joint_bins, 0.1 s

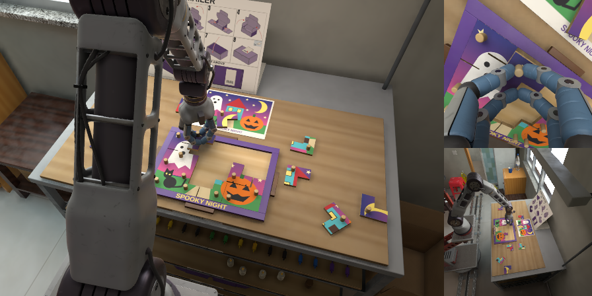R joints -5 33 114 0 33 60, 744 40 948, -1 0 -100, 57 -82 0, 7, tips 19 -10 146, 18 13 146, -18 6 144, -18 -6 144. Torso joints 480. Base. Camera 156 -192 1677, 60 17 -78, 26 -97 -1

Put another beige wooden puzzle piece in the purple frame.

128 131 126 128 130 128 0 128 128 128 128 128 128 128 128 128 128 128 128 128 128 128 128
